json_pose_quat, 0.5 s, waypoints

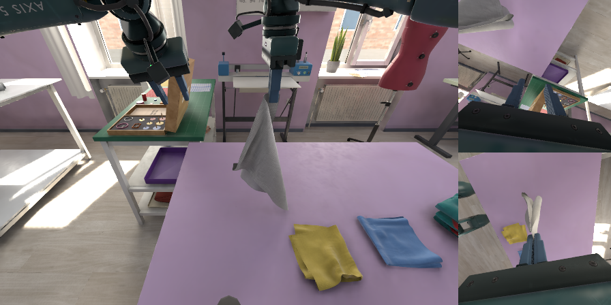R 546 -102 1193, 1 -5 -100, 100 0 1, 2. L 551 126 1192, 49 -9 -87, -10 98 -15, 40. Base. Head 0 35. Camera 117 0 1339, 81 0 -58, 0 -100 0
{"right": {"position": [0.546, -0.102, 1.193], "rotation": [0.019, 0.707, 0.706, -0.013], "gripper": 0.002}, "left": {"position": [0.551, 0.126, 1.192], "rotation": [0.248, -0.065, 0.965, -0.061], "gripper": 0.040}, "base": [0.000, 0.000, 0.000], "head": [-0.001, 0.619]}

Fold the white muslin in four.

{"right": {"position": [0.539, -0.097, 1.199], "rotation": [0.036, 0.705, 0.707, -0.029], "gripper": 0.000}, "left": {"position": [0.540, 0.139, 1.189], "rotation": [0.161, -0.178, 0.957, -0.162], "gripper": 0.039}}
